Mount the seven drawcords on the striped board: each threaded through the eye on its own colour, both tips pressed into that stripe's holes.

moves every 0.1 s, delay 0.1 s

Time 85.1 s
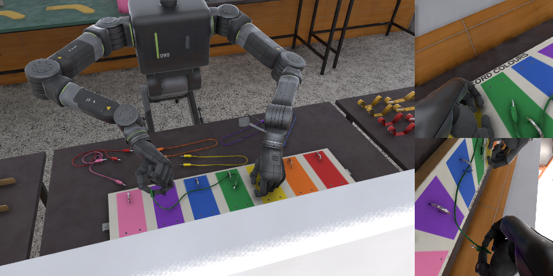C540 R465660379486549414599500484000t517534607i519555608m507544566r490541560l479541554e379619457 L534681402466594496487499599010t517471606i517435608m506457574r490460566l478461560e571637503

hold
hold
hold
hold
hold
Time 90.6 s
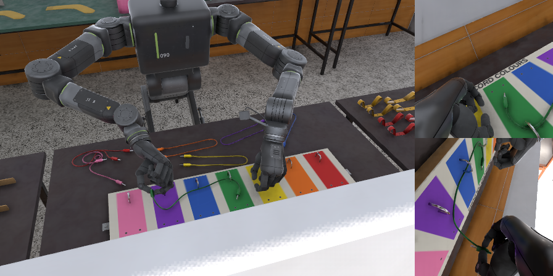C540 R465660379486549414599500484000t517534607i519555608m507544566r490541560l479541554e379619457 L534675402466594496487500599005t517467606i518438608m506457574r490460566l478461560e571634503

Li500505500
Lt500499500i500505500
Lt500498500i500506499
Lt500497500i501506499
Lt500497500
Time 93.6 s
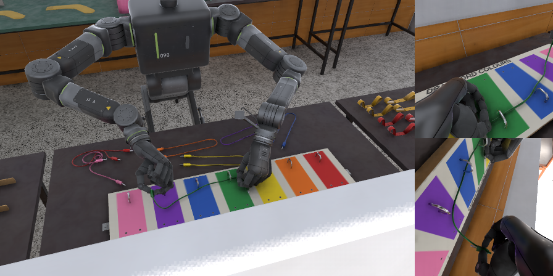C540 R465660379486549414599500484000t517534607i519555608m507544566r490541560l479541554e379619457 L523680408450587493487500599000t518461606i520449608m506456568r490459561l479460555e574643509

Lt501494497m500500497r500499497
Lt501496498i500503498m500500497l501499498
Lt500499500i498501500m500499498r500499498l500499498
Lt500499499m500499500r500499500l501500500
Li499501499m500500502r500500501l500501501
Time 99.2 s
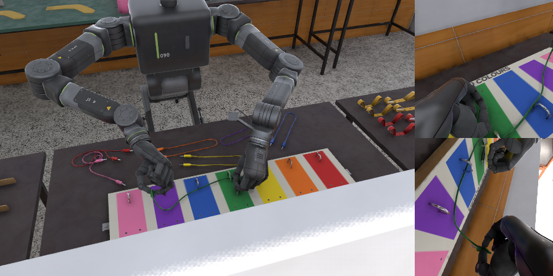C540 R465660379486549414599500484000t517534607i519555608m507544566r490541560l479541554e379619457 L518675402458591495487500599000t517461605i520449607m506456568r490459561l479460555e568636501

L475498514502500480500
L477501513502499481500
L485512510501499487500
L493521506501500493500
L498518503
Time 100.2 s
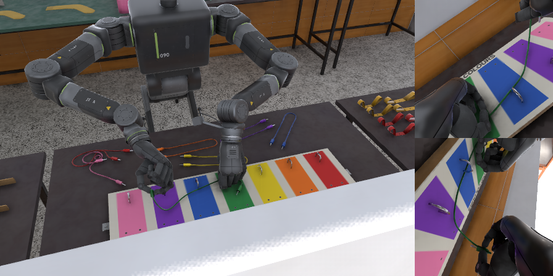C540 R465660379486549414599500484000t517534607i519555608m507544566r490541560l479541554e379619457 L510681408483599499489500599000t517461605i519449607m506456568r490459561l479460555e563634497

L503490503499514500500
L502490504499517500500e507493503
L503490504500518500500
L503489505500518501500
L502489505500518501500
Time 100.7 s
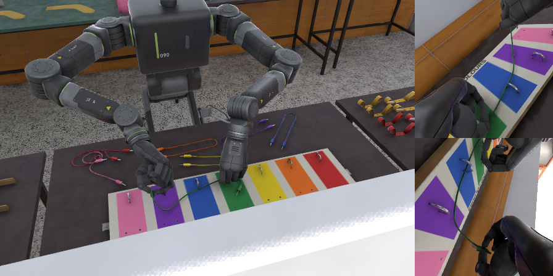C540 R465660379486549414599500484000t517534607i519555608m507544566r490541560l479541554e379619457 L511677409484599502514500599000t517461605i519449607m506456568r490459561l479460555e566632498

L502490504500517500500
L502491503500514500500
L501493503500511500500
hold
L500498502500502500500
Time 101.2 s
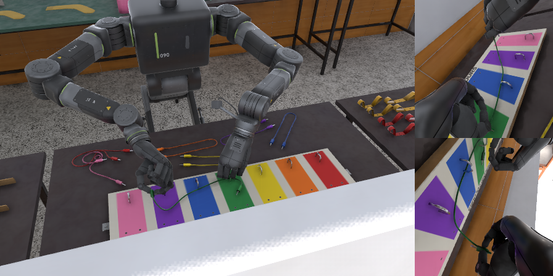C540 R465660379486549414599500484000t517534607i519555608m507544566r490541560l479541554e379619457 L512673410484599506538500593000t517461605i519449607m506456568r490459561l479460555e567631499

Lt500498500
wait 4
L501500502
hold
hold
hold
L501498500500495500500
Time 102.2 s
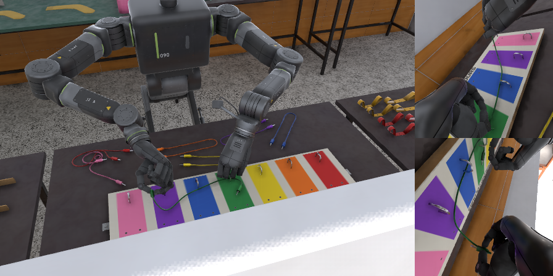C540 R465660379486549414599500484000t517534607i519555608m507544566r490541560l479541554e379619457 L512674411484599506538500592000t517461606i519449607m506456568r490459561l479460555e567631499

L503498499500490500500
L504498498500486500500
L505499498500484500500
L505499498500482500500
L505499498500482500500e500495499
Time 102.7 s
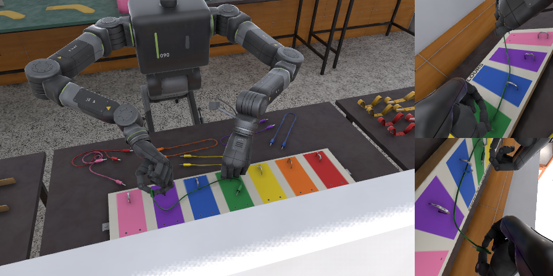C540 R465660379486549414599500484000t517534607i519555608m507544566r490541560l479541554e379619457 L513674410483599504522500598000t517461606i519449607m506456568r490459561l479460555e568630499

L504499498500482500500
L504498497499484500500
L503499498499486500500
L503499499500490500500
L501499500500494500500
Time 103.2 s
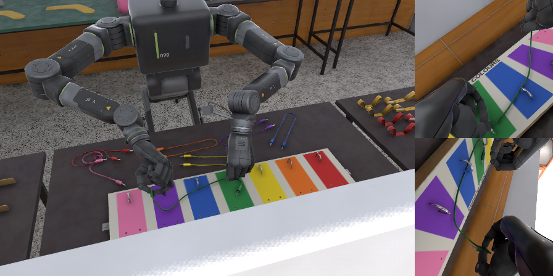C540 R465660379486549414599500484000t517534607i519555608m507544566r490541560l479541554e379619457 L516674408483598498491500600000t517461606i519449607m506456568r490459561l479460555e567629499

hold
L500498501
hold
hold
L492504501
L483510501501500500500
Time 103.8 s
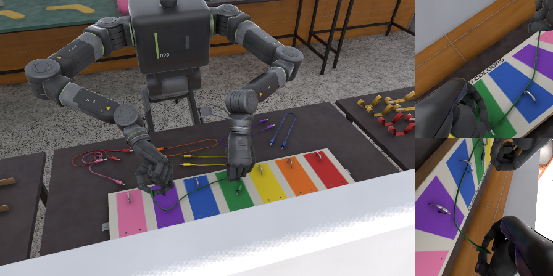C540 R465660379486549414599500484000t517534607i519555608m507544566r490541560l479541554e379619457 L516674407483598497487500599000t517461606i519449607m506456568r490459561l479460555e567629498

L481516501
L487517501
L494512502
hold
hold
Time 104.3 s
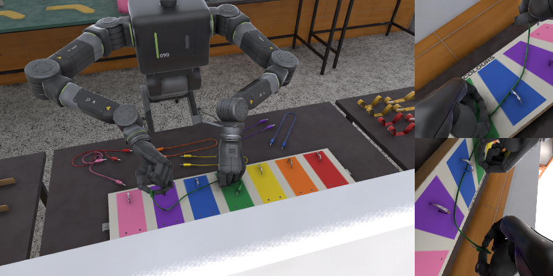C540 R465660379486550414599500484000t517534607i519555608m507544566r490541560l479541554e379619457 L509680407483599499487499599000t517461606i519449607m506456568r490459561l479460555e563633496

L501499501
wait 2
L500497501
L500496501
L500496501
L500496501
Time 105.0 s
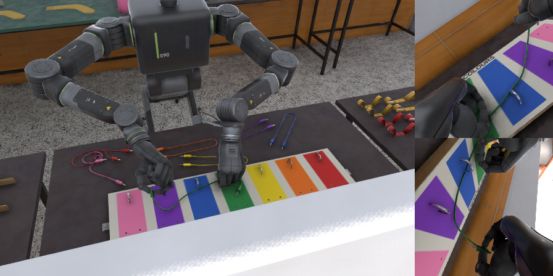C540 R465660379486549414599500484000t517534607i519555608m507544566r490541560l479541554e379619457 L509680407483599499487499599000t517461606i519449607m506456568r490459561l479460555e563633496

L500496501
L500492501
L500487501e501492499
L505484502e504490500
L512485503
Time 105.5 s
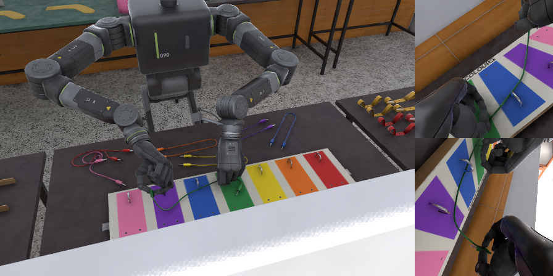C540 R465660379486549414599500484000t517534607i519555608m507544566r490541560l479541554e379619457 L509677407483598498487499599000t517461606i519449607m506456568r490459561l479460555e563631496

L519490503
L522494503
L519498503
L510499503
hold
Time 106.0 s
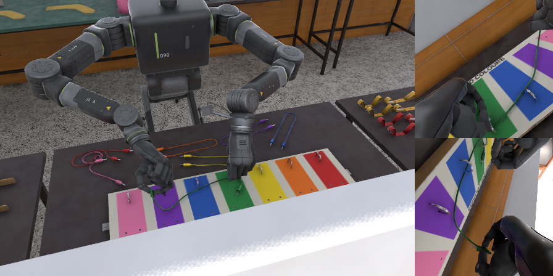C540 R465660379486549414599500484000t517534607i519555608m507544566r490541560l479541554e379619457 L517673408483599498487499599000t517461606i519449607m506456568r490459561l479460555e568629499

hold
hold
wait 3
Lt500502500i500497500m500500502r500500501l500500501
Lt500508502i499489501m500501504r500500502l500500502
Lt500511499i498485500m500501504l500500503
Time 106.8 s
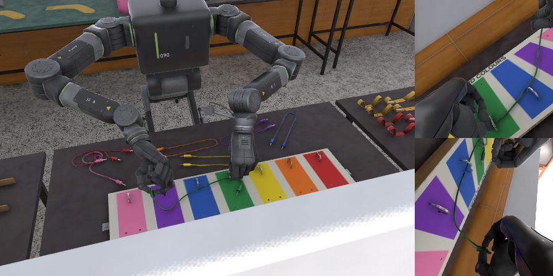C540 R465660379486549414599500484000t517534607i519555608m507544566r490541560l479541554e379619457 L518673409483599499487499599000t517461606i519447607m506456569r490459561l479460555e569629499

Lt500511500i498487500m500501504r500500502
Lm500499503r500500502l500500502
Li499498500m500499502
Lr500500502
Ll500501501
Lr500501501
Lr500501501
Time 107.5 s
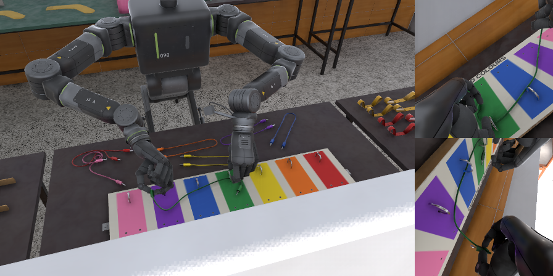C540 R465660379486549414599500484000t517534607i519555608m507544566r490541560l479541554e379619457 L518673409483598499487499599014t517474606i517433608m506456574r490459565l478461559e569629499

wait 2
L514489501
L528480501499501499500
L538478499497506495500
R503498502 L535485499495511491500
R516499505 L530491497494514489500e512492510
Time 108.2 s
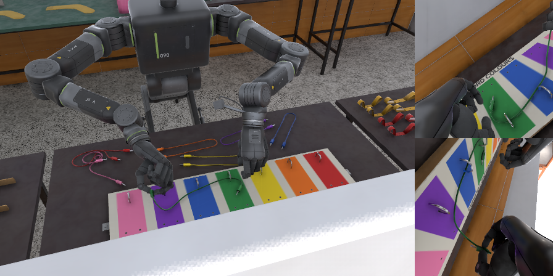C540 R465660379486549414599500484000t517534607i519555608m507544566r490541560l479541554e379619457 L527668409485599498490501600014t517474606i517433608m506456574r490460566l478461559e573626502

R530500509 L525496497493515488500
R542500513 L522499497493516488500
R545500514 L521499498493516488500
R547499515 L519499498493515488500
R547499514e540502492 L519499497493515487500
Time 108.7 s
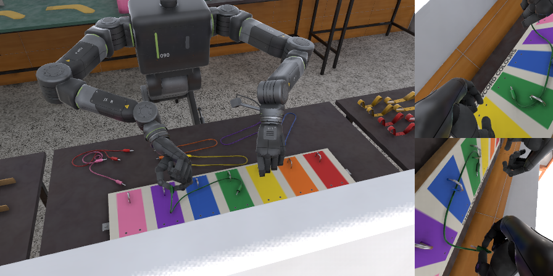C540 R480660383486550414599500484000t517534607i519555608m507544566r490541560l479541554e390621454 L540666406504599488518511598014t517474606i517433608m506456574r490460566l478461559e578624507

R546499514e542501493 L518499497493515487500
R545500514e542501495 L519499498493515488500
R545501513 L518500498493516488500
R544502509 L518499498493516488500
R537507499 L518499498493515487500
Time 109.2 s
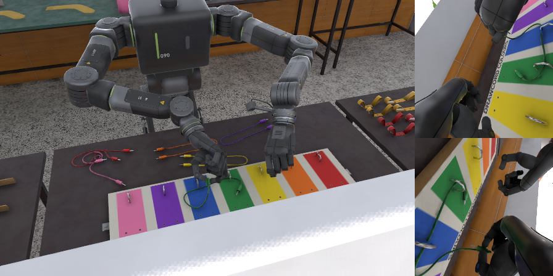C540 R503661390486550414599500484000t517534607i519555608m507544566r490541560l479541554e411622451 L551666404520594473546515587014t517474606i517433608m506456574r490460566l478461559e581624511

R530512490 L518499498493515487500
R521516483 L518499497493515487500
R515518481500500499500t500503499i501495497r500501499l500500499 L518499497493516488500
R508520486i501494496m500501499 L518499497493516488500
R503520493t500504498m500501498r500501498l500501498 L519499498493515488500
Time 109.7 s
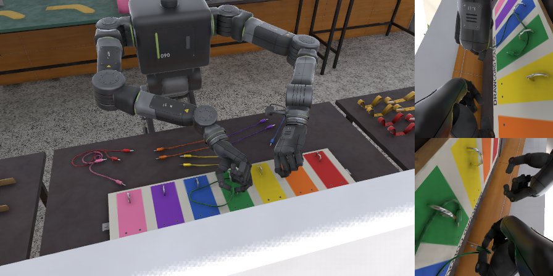C540 R519669384485550415599500483000t517534607i519555608m507544566r490542559l479541554e430628454 L562666402531583454572511568014t517474606i517433608m506456574r490460566l478461559e584626515

R500514498t500505498i501494496m500501497r499501498 L519498498493515487500
Rt500503498i501495497 L517499498494514488500
Rt500502499i501496498m500499500 L513498498495512491500
Rm500499502r500500501l501499501 L510499499497508493500
L505499500498505496500
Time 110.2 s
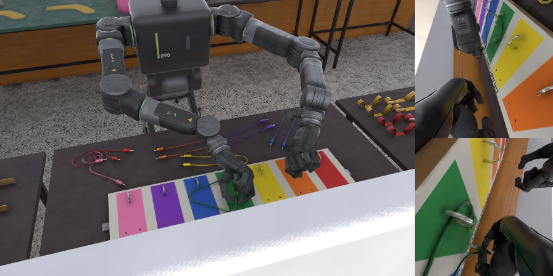C540 R520673383486550414599500483001t518534607i519555608m507545564r490543557l478542552e431631455 L570665400533573440587503550014t517474606i517433608m506456574r490460566l478461559e585628516

Rm500500502r500499502
hold
L499498500
hold
hold
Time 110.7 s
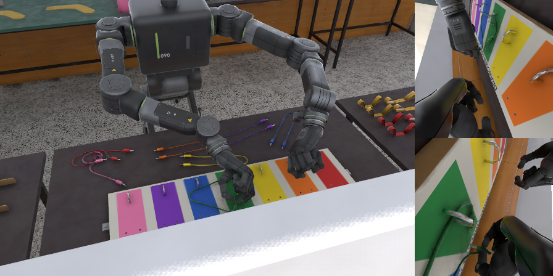C540 R520673383486550414599500483001t518534607i519555608m507544566r490542559l479540553e430631455 L572665400532571437589500546014t517474606i517433608m506456574r490460566l478461559e585629516

hold
hold
R498498501 L497497501
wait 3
R500502502501500501500
R501505504502499502500
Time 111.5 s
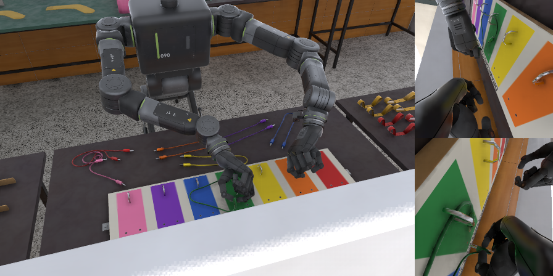C540 R519674383485550415599500483001t518534607i519555608m507544566r490542559l479540553e430631455 L571665400532571437589500546014t517474606i517433608m506456574r490460566l478461559e585629516

R501507504
R500506502501500500500e505500502
hold
hold
hold
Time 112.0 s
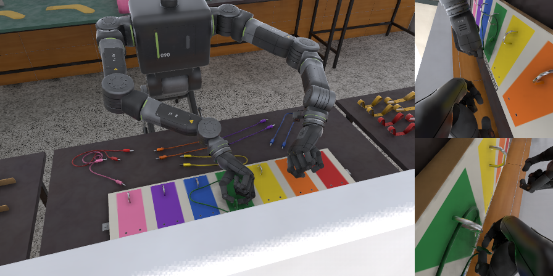C540 R520676384485551415599502484001t517534607i519555608m507544566r490542559l479540553e432631455 L571665400532571437589500546014t517474606i517433608m506456574r490460566l478461559e584629516

hold
R498502500501500500500t501503498i501496497m500500501l500500501
R498505500502500500500t501507497i501493496
R497507501502500500500t501510495i502490493m500500499r500501499l500501500
R497507502502500499500t501513493i502487491m500500497r500501498l500501498
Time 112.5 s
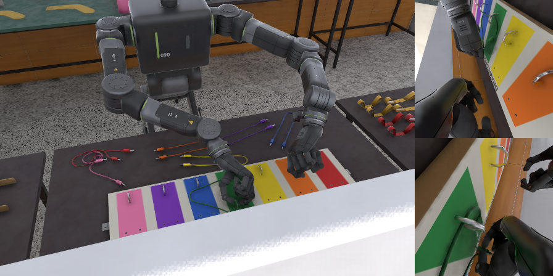C540 R520677384485553416599502484001t517534607i519555608m507544567r490542559l478540554e432631455 L571665400532571437589500546014t517474606i517433608m506456574r490460566l478461559e584629516

R497507501503500499500t502515492i503485490
R497508501t503517490i504484488m500501498r500501498
R497507501502500500500t504519489i503482487l500500499
Rt505521487i504480485m500501499
Rr500500499
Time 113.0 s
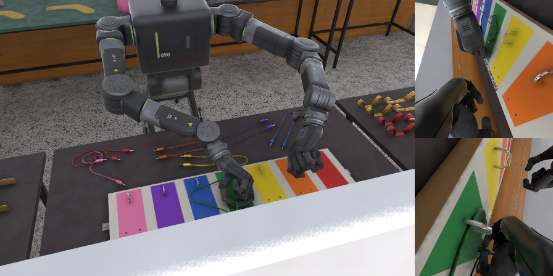C540 R520680384486555418599502484001t515534607i519555608m507545564r490543557l478541552e432632455 L571665400532571437589500546014t517474606i517433608m506456574r490460566l478461559e584629516

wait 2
R498501501
R499499501t504516491i503484489
Rt501506497i501494497
Rt500499500i500501500
Rt500498500
Rt500497500i500502500
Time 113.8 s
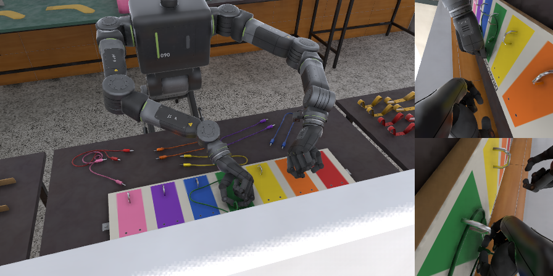C540 R520680384486556418599502484001t515534606i519556608m507545563r490543556l478541551e432632455 L571665400532571437589500546014t517474606i517433608m506456574r490460566l478461559e584629516

Rt500497500i500503500
Rt500495500i499508500m500499502r500499502l500500501
Rt501496500i499508500m500499505r500497503
Rt502498500m500500506r500498506l501498505
Rm500500506r500500504l501499503
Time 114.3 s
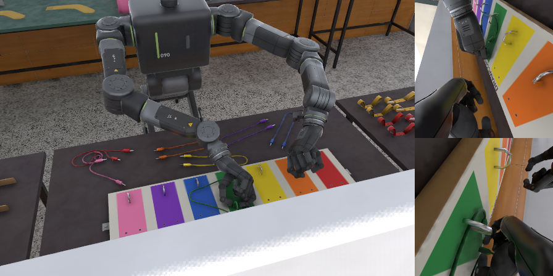C540 R520680384486556418599502484010t515528606i518563608m507544565r490542558l478541552e432632455 L571665400532571437589500546014t517474606i517433608m506456574r490460566l478461559e584629516

R499497502t501501500m500500506r500500503l501498505
R500492510m500499505r500500502l501499504
R502483519r500500502
R501468521500499500500r500500502
R495458515501498500500r500500502l500500501 L498498501500499500500
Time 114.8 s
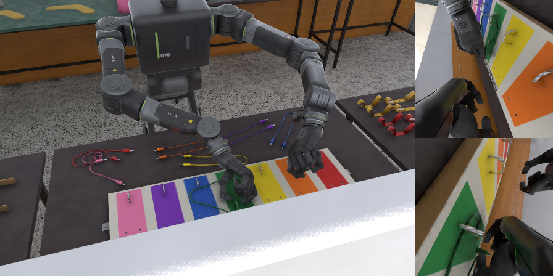C540 R520677388486556418599502484011t517529607i518565608m507544574r490541563l479539558e430630455 L571665400532571437589500546014t517474606i517433608m506456574r490460566l478461559e584629516

R477464501503497500500e472475492 L495499501500496503500
R459479489505495499500t500499500i499501499r500500502e459479493 L490499502499492506500e502497501
R448492480506494499500 L486499502499489509500e503496503
R446498479507493499500 L484498503499486511500
R446501479507493499500t500499500 L485500504499485513500
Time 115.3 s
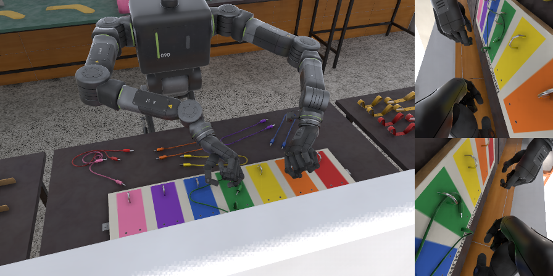C540 R508664387492560420600502491012t517528606i517566608m507544574r490541566l479539559e414620451 L568665400533572440584507554014t517474606i517433608m506456574r490460566l478461559e585628517

R446501479506493499500i500501500 L485499503498484513500
R447501479506494499500 L485499503499484513500
R449501479506494499500 L485500503499484513500
R457500482505495499500 L486499503499484513500
R469500488504496499500e486503504 L487499503498484513500
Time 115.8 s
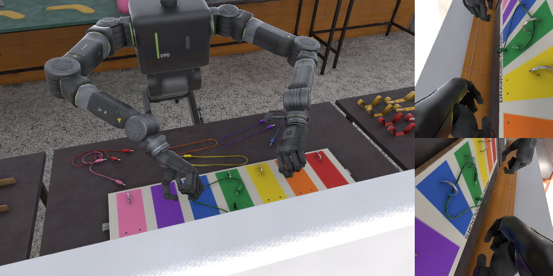C540 R482665376501568427600501502013t517527606i517567608m507544574r490541566l479539559e395615453 L561666401532579447563525574014t517474606i517433608m506456574r490460566l478461559e586630518

R483499495502497499500 L487499502498484513500
L488500503498484513500
L488500503499484513500
R500499501 L488499503499484513500
L489499502499484513500
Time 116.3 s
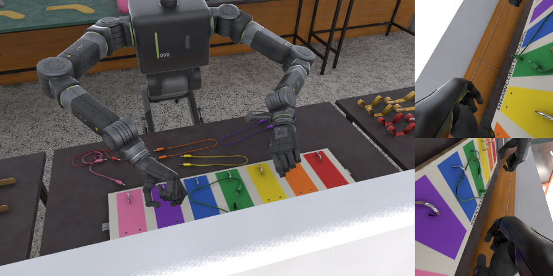C540 R474665372505571429600499507013t517527606i517567608m507544574r490541566l479539559e390616454 L554666402526584453530539587014t517474606i517433608m506456574r490460566l478461559e582640517

L488499502498484513500
L489500503498484513500
L488499503499484513500
L488499503499484513500
L488499502499484512500
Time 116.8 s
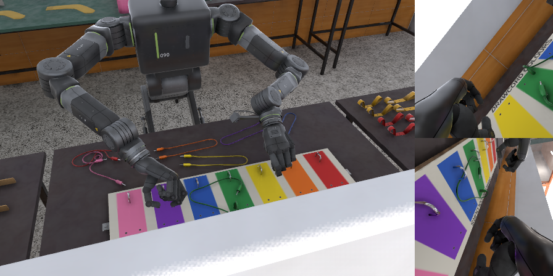C540 R474665372505571429600499507013t517527606i517567608m507544574r490541566l479539559e390616454 L549667403520588457499544590014t517474606i517433608m506456574r490460566l478461559e577647515

L488500503499485512500e486509491
L488500503499484513500e486508490
L488500503499484513500
L488500503499484513500
L488499502498485512500
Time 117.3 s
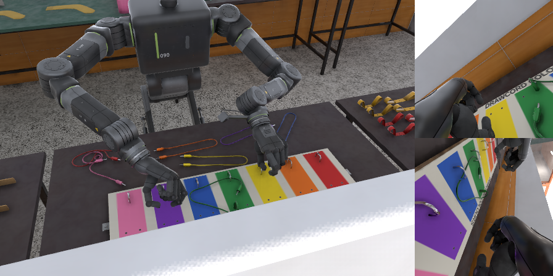C540 R474665372505571429600499507013t517527606i517567608m507544574r490541566l479539559e390616454 L543667404511591459464542584014t517474606i517433608m506456574r490460566l478461559e570652511

L488500503499484512500
L488499503499484512500
L488500503499484513500
L487500503498484513500
L487500503499484513500
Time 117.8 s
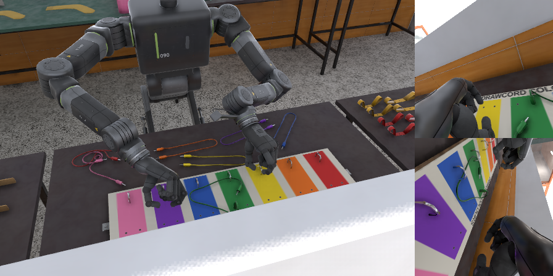C540 R474665372505571429600499507013t517527606i517567608m507544574r490541566l479539559e390616454 L537667405502591459435532569014t517474606i517433608m506456574r490460566l478461559e561656506

L486499503499485512500
L486499503499485513500e480502490
L485500503499484513500e480502491
L485500503499484513500
L485502504499484512500
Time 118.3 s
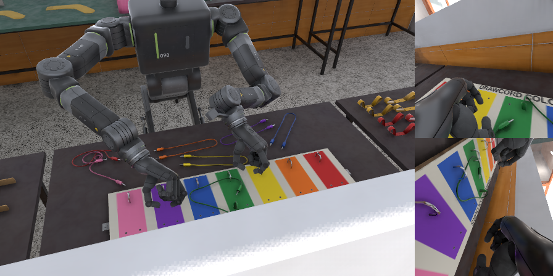C540 R474665372505571429600499507013t517527606i517567608m507544574r490541566l479539559e390616454 L528668406492589455412514544014t517474606i517433608m506456574r490460566l478461559e548659500

L486505504499485511500
L489513503499489509500
L493518502499494506500
L497514501
L500505501500499501500
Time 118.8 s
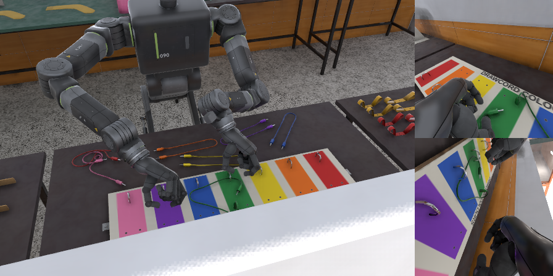C540 R473665372505571429600499507013t517527606i517567608m507544574r490541566l479539559e390616454 L522674407487587452404500527014t517474606i517433608m506456574r490460566l478461559e541663500

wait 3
L500499501
hold
R502499502 L501499501
L502499501
R502499502500500501500
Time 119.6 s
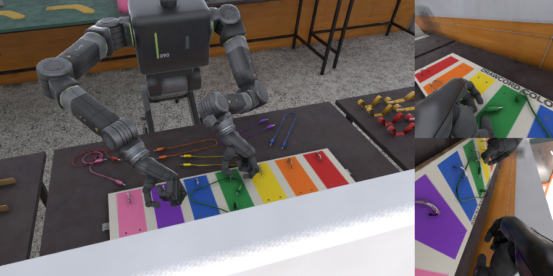C540 R474665372505571429600499507013t517527606i517567608m507544574r490541566l479539559e390616454 L522674407487587452404500526014t517474606i517433608m506456574r490460566l478461559e541663500

hold
hold
hold
L502503494497500500500t500499500i500501500
L504508487494500501500t500497499i500503499m500500499r500500499l501500499
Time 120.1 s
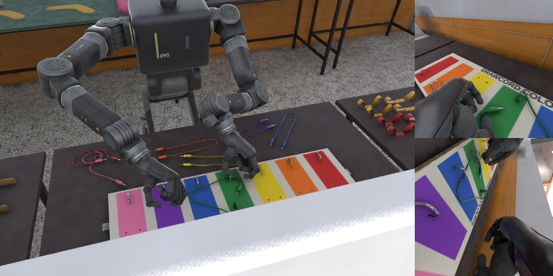C540 R474666372505571430600500507013t517527606i517567608m507544574r490541566l479539559e391616453 L523674406487586452404500526014t517474606i517433608m506456574r490460566l478461559e541663500

L504511486494500502500t500499500i500501500m500500501r499500500l501500500
L503511490496500502500t500498499i500502499m500500499
L501512496t500499501i500501501m500500501r500500501
L500511500499500500500t500499500i500501500
L500507501t500497499i500503499m500500499r500500498l500500499
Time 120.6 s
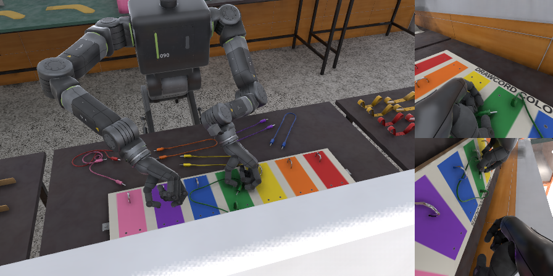C540 R474666372505571430600500507013t517527606i517567608m507544574r490541566l479539559e391616453 L524681401485583446404500526010t517471606i517435608m506456574r490460566l479461559e540665502

Lt500500499i500501500m499500500r500499500l500500501
L501499501t500498499i500503499m500500499r500500499l500500499
Lt500500501i500500501m500500501r500500501l500500501
Lt500497500i500503499m500500499r500500499l500500499
Lt501495499i501505498m500500497r500500497l501500497
Lt500499501i500502501m500500501r500500501l501500500
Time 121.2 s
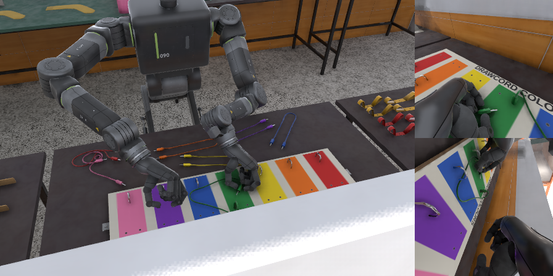C540 R474666372505571430600500507013t517527606i517567608m507544574r490541566l479539559e391616453 L524682401486583446404500526006t517468606i518438607m506457573r490460565l478461559e540666502

Lt500497501i500503501l500500501
Li500503501
Lt500497500i501505500
Lt500497500i501505500
Lt500501499i500501499
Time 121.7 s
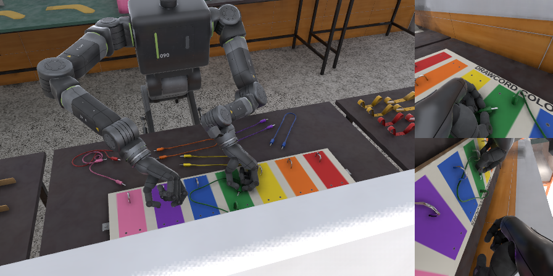C540 R474666372505571430600500507013t517527606i517567608m507544574r490541566l479539559e391616453 L524682401486583446404500526000t517465607i519443608m506457574r490460566l478461559e540666502

Lt500499498i500502498m500500498r500500498l501500499
Lt501496497i501504497m500500497r500500497l501500497
Lm500500497
Lt501495498i501505498m500500497r500500497
Lt500497499i500503499m500500497r500500497l501499497
